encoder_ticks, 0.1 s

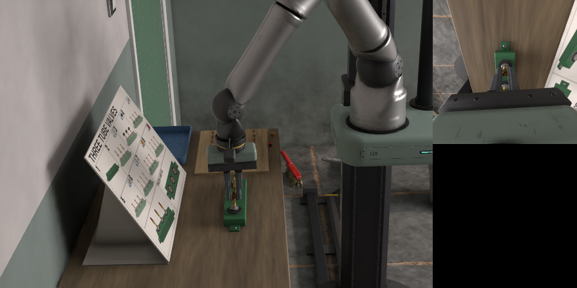R joints 34 36 -21 110 19 38 -72, 344 -376 72, -2 0 -100, 9 -100 0, 11. Torso joints 521. Base. Camera 1824 -294 893, -90 -7 -42, -5 100 -6
2439,2456,1813,3300,2259,2481,1234,11,521,0,0,2048

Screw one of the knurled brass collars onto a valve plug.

2387,2475,1740,3296,2337,2499,1496,0,521,0,0,2048
